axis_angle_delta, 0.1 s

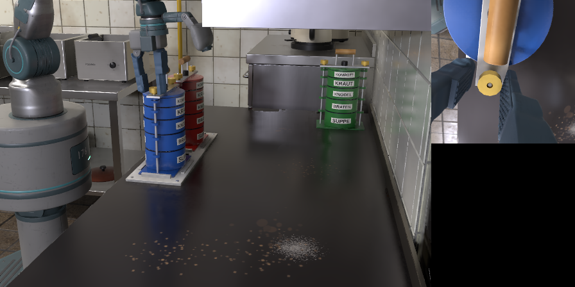R 473 -220 239, 6 -2 -100, 97 -23 7, 33. Base. Camera 771 -1426 505, -12 94 -32, 99 13 0

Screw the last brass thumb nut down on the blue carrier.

position: 0.0 0.8 0.0; rotation: 0.00 0.00 1.00 31.5
base: 0.0 0.0 0.0
